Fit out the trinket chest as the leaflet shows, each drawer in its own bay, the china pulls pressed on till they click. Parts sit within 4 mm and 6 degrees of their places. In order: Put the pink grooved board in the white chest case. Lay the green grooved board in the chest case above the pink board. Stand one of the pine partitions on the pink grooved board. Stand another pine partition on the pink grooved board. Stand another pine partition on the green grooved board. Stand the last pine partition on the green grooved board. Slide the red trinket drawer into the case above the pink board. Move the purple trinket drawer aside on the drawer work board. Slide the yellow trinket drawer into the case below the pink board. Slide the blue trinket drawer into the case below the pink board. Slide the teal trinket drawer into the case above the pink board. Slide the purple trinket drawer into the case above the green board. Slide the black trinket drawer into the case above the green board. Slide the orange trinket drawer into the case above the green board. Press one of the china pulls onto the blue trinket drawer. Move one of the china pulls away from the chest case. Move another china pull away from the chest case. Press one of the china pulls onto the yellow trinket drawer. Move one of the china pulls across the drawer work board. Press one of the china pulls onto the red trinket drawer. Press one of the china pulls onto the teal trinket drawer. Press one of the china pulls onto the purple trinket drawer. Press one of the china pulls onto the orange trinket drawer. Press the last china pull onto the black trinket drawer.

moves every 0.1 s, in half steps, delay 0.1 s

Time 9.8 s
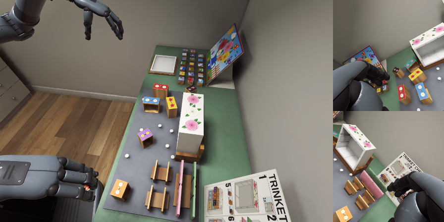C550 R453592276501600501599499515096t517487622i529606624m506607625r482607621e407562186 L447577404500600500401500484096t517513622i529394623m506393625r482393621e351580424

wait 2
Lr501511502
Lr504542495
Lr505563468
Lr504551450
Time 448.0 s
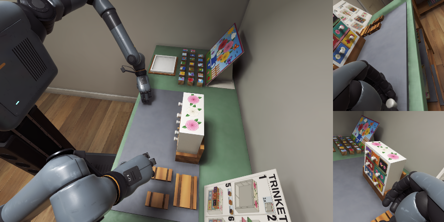C550 R484623298482591538589499545025t517526623i525568624m506568624r487540566e395626258 L474676417501600500462500593013t517469623i525440625m506440625r487460566e420558470

Lt500501500i500504500m500505500
Lt500495499i500503499m500503499
Lt502481493i499509496m500508495r500500498
Lt504468486i499514493m500512492r500500497
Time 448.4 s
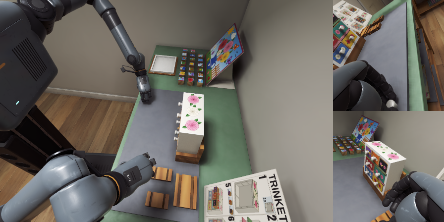C550 R484623298482591538589499545025t517526623i525568624m506568624r487540566e395626258 L474675417501600500462500593010t517469624i524443625m506443625r487460566e420558470

Lt505465484i499516493m500515492
Lt504467485i499517493m500515492r500500497
L500498500t504468485r500500497
L500494500r500500497
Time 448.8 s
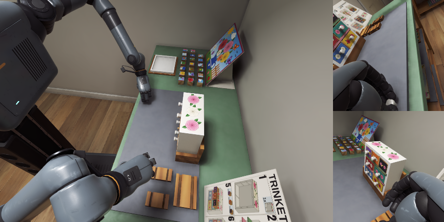C550 R484623298482591538589499545025t517526623i525568624m506568624r487540566e395626258 L474675417501600500462500593006t517465623i524442624m506443624r487460562e420558470

L502488499i499518492r500500497
L500480500
L500476500r500499498
L500476500
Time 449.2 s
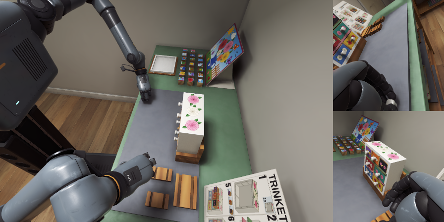C550 R484623298482591538589499545025t517526623i525568624m506568624r487540566e395626258 L474672417501600500462500593006t517465623i524442625m506443624r487460559e418556470

L500480500
L500488500t504469486r500499498
hold
hold
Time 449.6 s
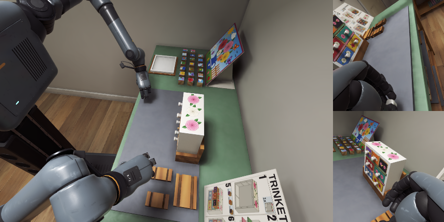C550 R484623298482591538589499545025t517526623i525568624m506568624r487540566e395626258 L474669417501600500462500593006t517465623i524442625m506443624r487458557e417554470

L501502497506508499500e510494496
L499504494511516495500
L501504490515524491500
L504506488519530488500
